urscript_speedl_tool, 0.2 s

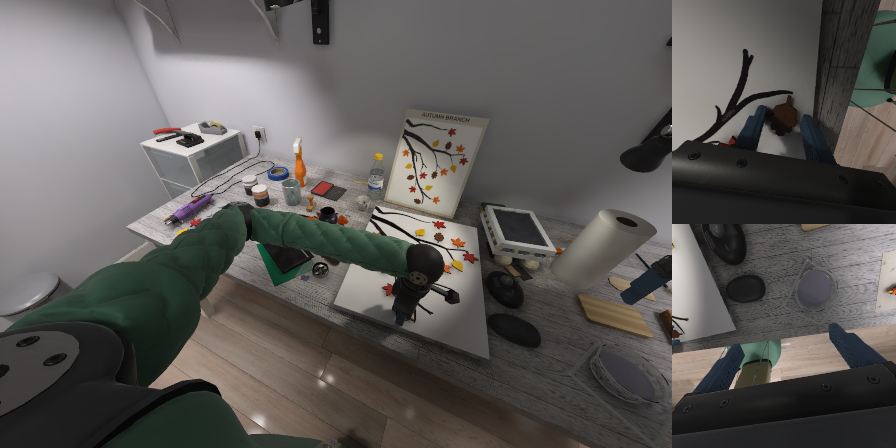R 557 358 200, 0 100 0, 93 0 -36, 110. L 182 604 323, 0 100 0, -59 0 -81, 45. Base. Head 21 41. Camera 1397, 0 66 75, 100 1 0

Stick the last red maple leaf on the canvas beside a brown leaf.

speedl(in_tool([0.000, 0.000, 0.000, 0.00, 0.00, 0.00]), a=5) # right
rq_move(0) # right
speedl(in_tool([-0.002, -0.003, -0.027, -0.01, -0.01, 0.00]), a=5) # left
rq_move(151) # left
set_base([0.000, 0.000, 0.00])
set_head([0.00, 0.00])
